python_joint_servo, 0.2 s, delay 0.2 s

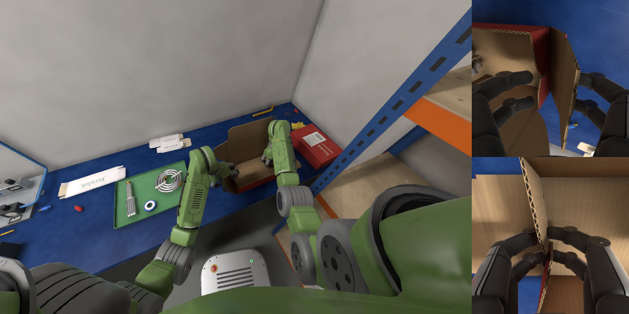R joints 9 6 47 47 133 128 19, 546 -278 28, -4 -1 -100, -28 96 0, 0, tips 18 -11 148, 18 2 138, -18 6 139, -18 -8 140. L joints -26 -7 32 100 138 136 83, 456 -26 112, 22 -28 -94, -21 92 -32, 40, tips 18 28 131, 18 -28 131, -18 -28 131, -18 29 131. Torso joints 694. Base. Head -10 54. Camera 104 -12 752, 58 -10 -81, -17 -99 0
right.servo_j([0.162, 0.111, 0.820, 0.816, 2.324, 2.235, 0.326])
right.gripper.move(0.000)
right.move_thumb(0.018, -0.011, 0.148)
right.move_index(0.018, 0.002, 0.138)
right.move_middle(-0.018, 0.006, 0.139)
right.move_ring(-0.018, -0.008, 0.140)
left.servo_j([-0.451, -0.116, 0.562, 1.751, 2.410, 2.372, 1.455])
left.gripper.move(0.040)
left.move_thumb(0.018, 0.028, 0.131)
left.move_index(0.018, -0.028, 0.131)
left.move_middle(-0.018, -0.028, 0.131)
left.move_ring(-0.018, 0.029, 0.131)
torso.move(0.694)
base.move(0.000, 0.000, 0.000)
head.move(-0.166, 0.940)

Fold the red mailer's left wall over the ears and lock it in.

right.servo_j([0.162, 0.119, 0.810, 0.805, 2.328, 2.234, 0.325])
right.move_thumb(0.018, 0.008, 0.138)
right.move_index(0.018, -0.013, 0.129)
right.move_middle(-0.018, -0.004, 0.135)
right.move_ring(-0.018, 0.004, 0.135)
left.servo_j([-0.636, 0.102, 0.563, 1.475, 2.149, 2.417, 1.508])
left.gripper.move(0.039)
left.move_thumb(0.018, 0.027, 0.130)
left.move_index(0.018, -0.028, 0.130)
left.move_middle(-0.018, -0.029, 0.131)
left.move_ring(-0.018, 0.027, 0.130)
